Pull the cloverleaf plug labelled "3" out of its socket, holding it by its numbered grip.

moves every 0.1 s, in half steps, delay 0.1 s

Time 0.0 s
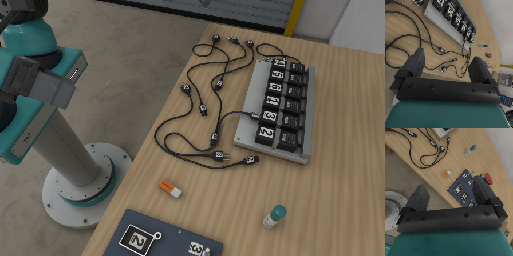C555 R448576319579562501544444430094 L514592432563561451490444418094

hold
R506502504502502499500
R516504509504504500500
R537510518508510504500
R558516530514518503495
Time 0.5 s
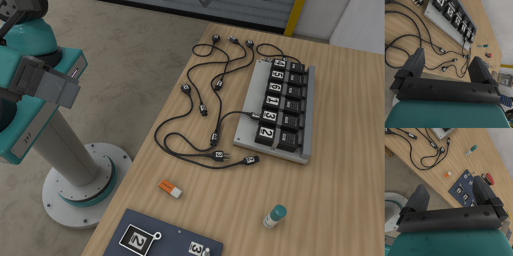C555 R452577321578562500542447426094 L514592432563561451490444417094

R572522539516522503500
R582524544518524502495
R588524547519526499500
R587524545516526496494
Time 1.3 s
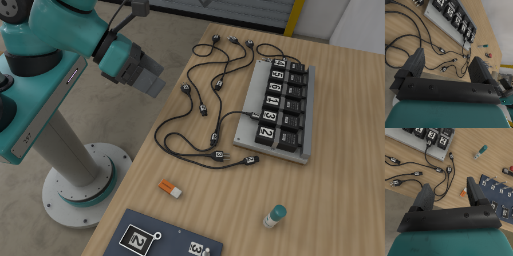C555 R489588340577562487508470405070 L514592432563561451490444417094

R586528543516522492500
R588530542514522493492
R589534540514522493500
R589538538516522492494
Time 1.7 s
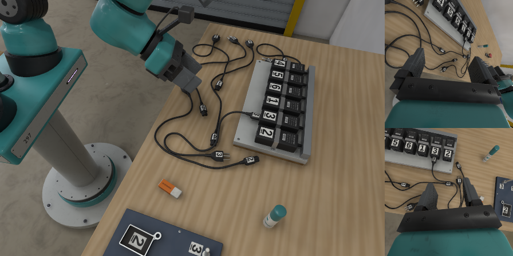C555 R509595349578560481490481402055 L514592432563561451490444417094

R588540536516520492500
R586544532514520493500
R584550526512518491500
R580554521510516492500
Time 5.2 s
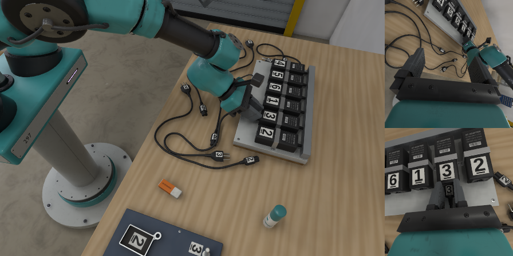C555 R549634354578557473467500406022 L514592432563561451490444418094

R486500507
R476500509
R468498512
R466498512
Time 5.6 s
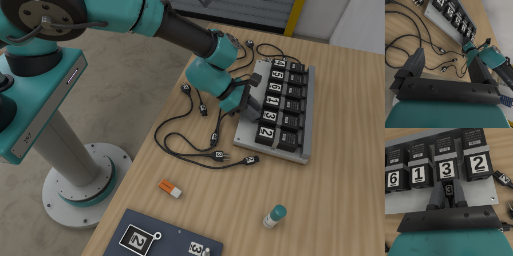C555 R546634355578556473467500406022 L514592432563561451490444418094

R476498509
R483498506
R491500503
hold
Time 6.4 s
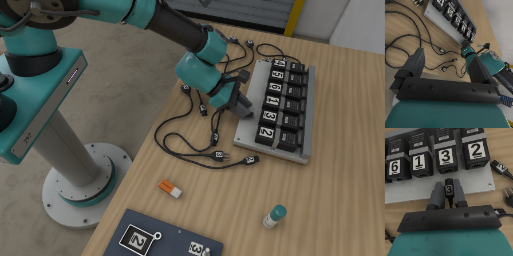C555 R540634358578557474468500405022 L514592432563561451490444418094

R477494530500480500500
R478496534501470502500
R480498533501466504500
R487502528500466504500
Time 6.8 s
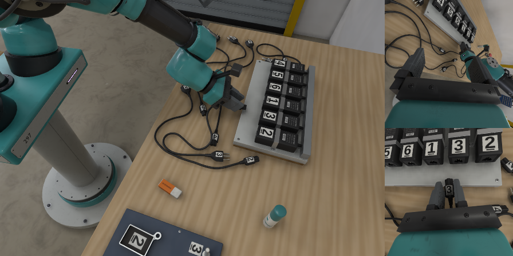C555 R536633365581558490487500401022 L514592432563561451490444418094

R493502526500464504500
R496504523500466506500
R495516521501470508500
R498526522501476508500
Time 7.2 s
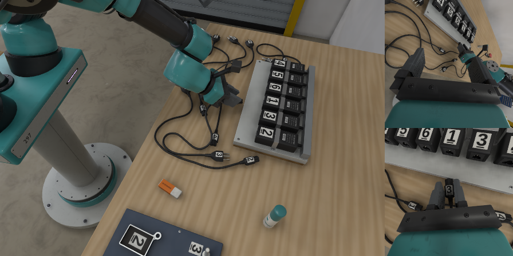C555 R535635370578562510513500401022 L514592432563561451490444418094

R501536515500486504500
R504536505
R503528501
R502516499
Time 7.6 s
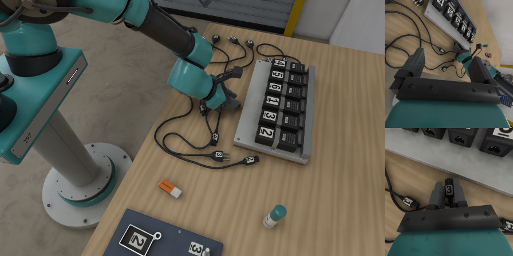C555 R535642372576563515519500402022 L514592432563561451490444418094

R500508500
hold
R500500500
hold
R500500500500500500514
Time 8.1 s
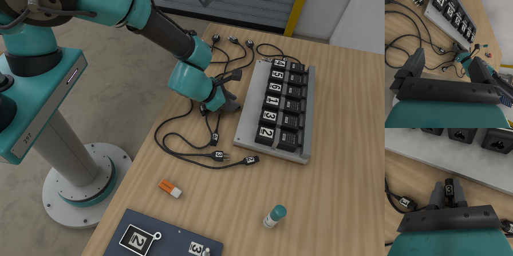C555 R535643372576563514519500402022 L514592432563561451490444418094

hold
hold
hold
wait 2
R500498500
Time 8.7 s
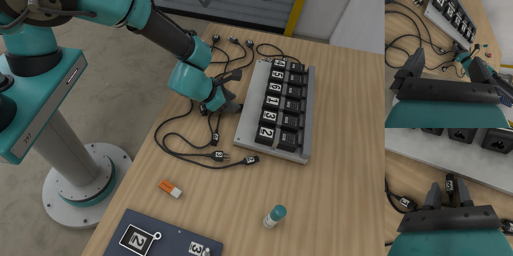C555 R535643372576563514519500402036 L514592432563561451490444418094

R500488500
R497472499500500500510
R493450498
R484434497500500500536
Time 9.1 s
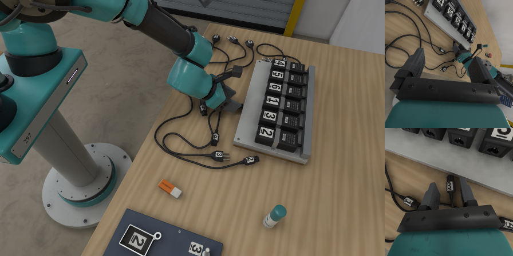C555 R534637372576563514518500402046 L514592432563561451490444418094

R475426494
R466428494501500502540
R459430492
R458438490
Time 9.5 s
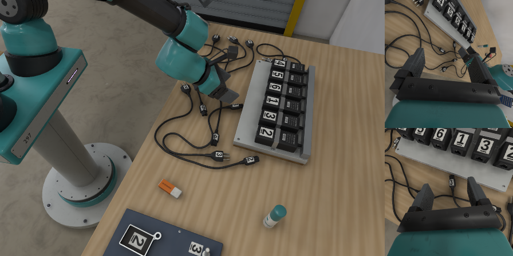C555 R527621371576563514518500402081 L514592432563561451490444418094

R466458494
R477476496
R489490498
hold
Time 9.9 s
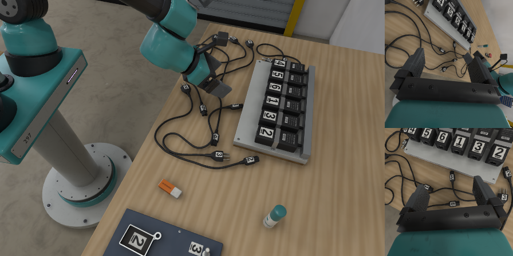C555 R521614369576564514518500402094 L514592432563561451490444418094

hold
hold
hold
hold
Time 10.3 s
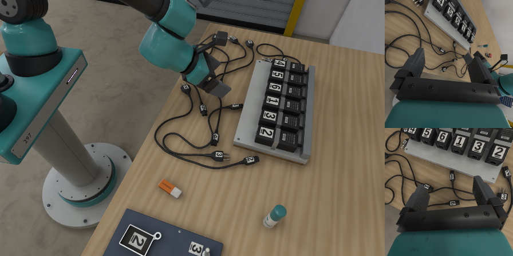C555 R521614370576564514518500402094 L514592432563561451490444418094

hold
hold
hold
hold
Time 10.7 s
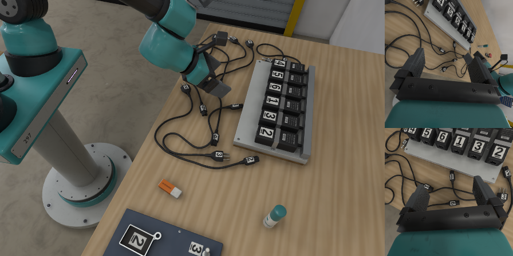C555 R521614370576564514518500402094 L514592432563561451490444418094

done
